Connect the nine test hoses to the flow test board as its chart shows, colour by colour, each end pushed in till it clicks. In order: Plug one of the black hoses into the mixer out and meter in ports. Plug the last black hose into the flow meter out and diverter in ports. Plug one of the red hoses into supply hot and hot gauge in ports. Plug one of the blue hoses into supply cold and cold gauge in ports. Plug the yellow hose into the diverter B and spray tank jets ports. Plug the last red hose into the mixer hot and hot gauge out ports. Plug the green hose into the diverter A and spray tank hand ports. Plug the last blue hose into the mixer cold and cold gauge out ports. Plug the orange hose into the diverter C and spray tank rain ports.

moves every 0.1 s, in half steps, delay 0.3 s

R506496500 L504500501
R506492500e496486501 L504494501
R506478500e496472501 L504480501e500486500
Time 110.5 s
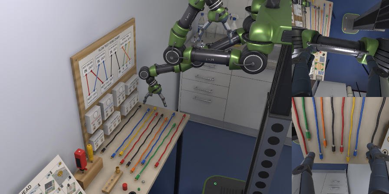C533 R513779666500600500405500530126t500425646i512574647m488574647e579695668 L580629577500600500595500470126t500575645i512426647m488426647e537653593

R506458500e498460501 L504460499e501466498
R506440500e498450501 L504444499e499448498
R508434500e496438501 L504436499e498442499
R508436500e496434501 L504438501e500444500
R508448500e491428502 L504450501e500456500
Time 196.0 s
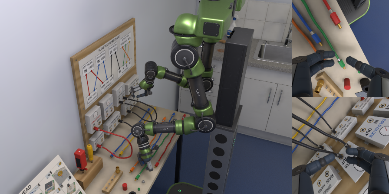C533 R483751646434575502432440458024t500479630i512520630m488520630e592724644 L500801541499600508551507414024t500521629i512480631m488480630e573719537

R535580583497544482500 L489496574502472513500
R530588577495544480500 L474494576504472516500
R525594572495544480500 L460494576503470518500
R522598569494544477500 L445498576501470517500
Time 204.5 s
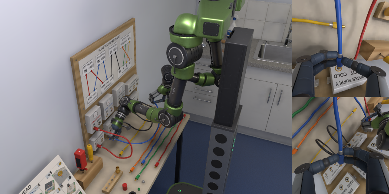C533 R505756635441580488433443453007t500489626i512513631m488513631e609722648 L448792584470593478464468413007t500510625i512487631m488486631e531723554

R455486520t500515490i500484489m500483489 L497510495498508501500
Rt500512493i500486492m500485491
Rt500511494i500487492m500487492
hold
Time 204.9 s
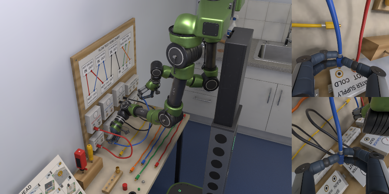C533 R490753641439578486436441450006t500490626i512513631m488513632e595724645 L446796583468592478456465418007t500510625i512487631m488486631e531723553

hold
hold
L486498506
L473496515500502500500
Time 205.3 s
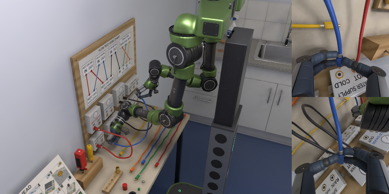C533 R489752641439578486437441449007t500489626i512513631m488513632e594724644 L446796583468592478455464418007t500510625i512487631m488486631e531723553

L463496519
L466498515
L470498512
L476498510
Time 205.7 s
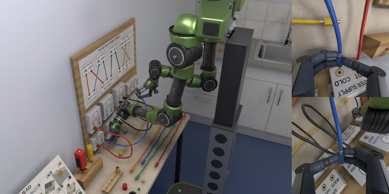C533 R489752641439578486437441450007t500489626i512513631m488513632e594724644 L442796584468592478455464418007t500510625i512487631m488486631e528723556

L485498508
L493498504
Lt500488493i500514492m500514492
Lt500486492i500516491m500515491
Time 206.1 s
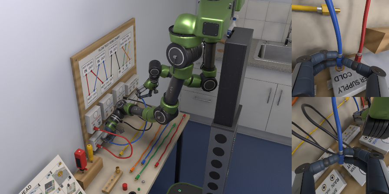C533 R489752641439578486437441450007t500489626i512513631m488513632e594724644 L438796586468592478455464418007t500510625i512487631m488486631e525722559

Lt500485490i500517490m500517489
hold
L493496504t500485490
L485496508
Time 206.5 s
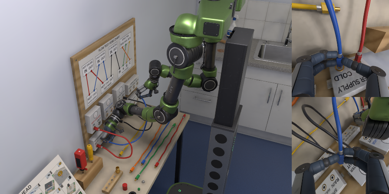C533 R489752641439578486437441450007t500489626i512513631m488513632e594724644 L438796586468592478455464418006t500510625i512487631m488486631e524721559

L476496512
L469496514
L470494516
L473492515
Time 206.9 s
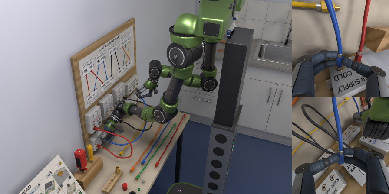C533 R489752641439578486437441450007t500489626i512513631m488513632e594724644 L437796587468592477455464418006t500510625i512487631m488486631e523721560

L488494507
L502496501
L509496498
L509498498
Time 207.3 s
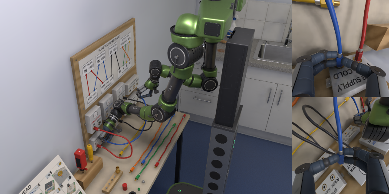C533 R490752641439578486437441449007t500489626i512513631m488513632e594724644 L435796587469592477455464418006t500510625i512487631m488486631e521720562

L509498498
hold
hold
hold
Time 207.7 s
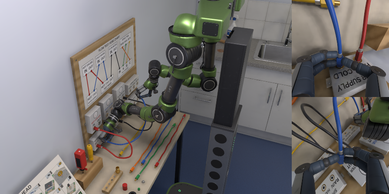C533 R489752641439578486436441450007t500489626i512513631m488513632e594724645 L435796587468592478455465418006t500510625i512487631m488486632e523721560

L504498499m500517489
L502498501t500490495i500512493m500512492
Lt500502501i500501497m500502496
L504496501t500510504i500494499m500495499
L506492502t500512504i500493499m500494499
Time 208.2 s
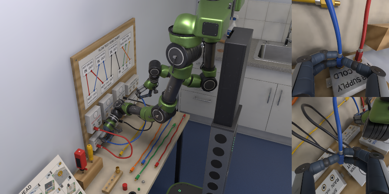C533 R489752641439578486437441450007t500489626i512513631m488513632e594724645 L435796587468592478455465418006t500510625i512487631m488486632e523721561

L510484503t500512504i500493500m500494500
R505502495 L518470503t500505502i500496501
R513506489500502500500 L526454503502498501500m500499500
R537514473501506498500 L533444501502496501500t500499500i500500501
